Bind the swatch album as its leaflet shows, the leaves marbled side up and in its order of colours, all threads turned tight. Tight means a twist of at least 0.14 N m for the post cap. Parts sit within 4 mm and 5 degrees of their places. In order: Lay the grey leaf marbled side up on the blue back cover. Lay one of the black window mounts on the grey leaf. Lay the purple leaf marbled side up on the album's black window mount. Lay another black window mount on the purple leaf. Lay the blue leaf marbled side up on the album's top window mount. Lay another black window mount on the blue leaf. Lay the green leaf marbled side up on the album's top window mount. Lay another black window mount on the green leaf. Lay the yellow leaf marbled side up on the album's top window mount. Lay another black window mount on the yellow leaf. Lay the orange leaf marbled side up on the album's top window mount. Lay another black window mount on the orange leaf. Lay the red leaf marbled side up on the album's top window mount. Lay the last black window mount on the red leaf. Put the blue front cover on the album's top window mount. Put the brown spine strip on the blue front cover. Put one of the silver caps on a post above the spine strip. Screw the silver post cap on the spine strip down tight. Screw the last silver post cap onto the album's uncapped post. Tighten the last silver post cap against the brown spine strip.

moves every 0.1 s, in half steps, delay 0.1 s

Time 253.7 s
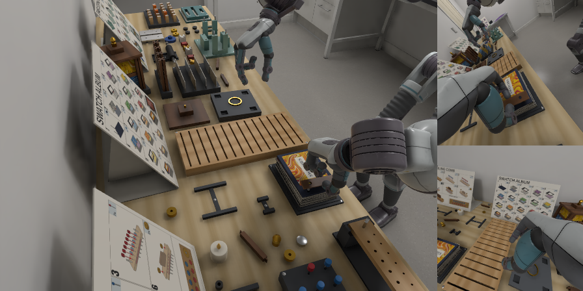C543 R528620456512591459404500472027t521525653i522591655m509554593e563585600 L562644371499600499532500405006t524462633i527427635m509445581e671618367

hold
hold
Le505490493
Le512470478
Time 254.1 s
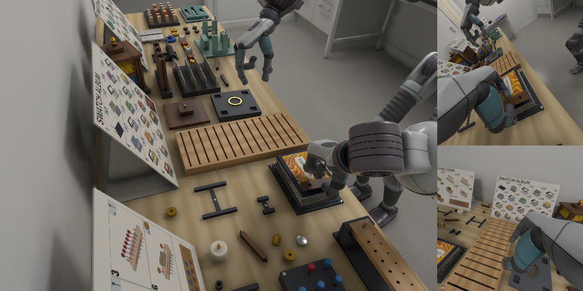C543 R528620456512591459404500472027t521525653i522591655m509554593e563585600 L562645371499600499533500405006t524462633i527427635m509445581e671618367

Le518456469
Le518452469
Le516452472
Le515452474
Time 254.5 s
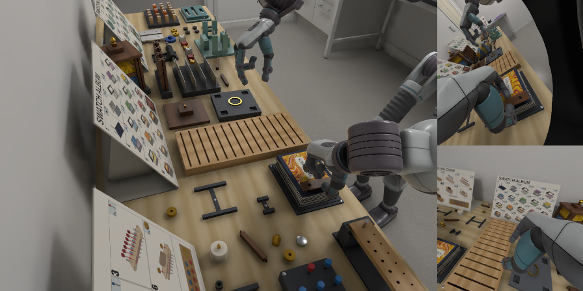C543 R528620456512591459404500472027t521525653i522591655m509554593e563585600 L562644371499600499533499405006t524462633i527427635m509445581e674607360

Le513450476
Le511450478
Le510448480
L502500498e507452483
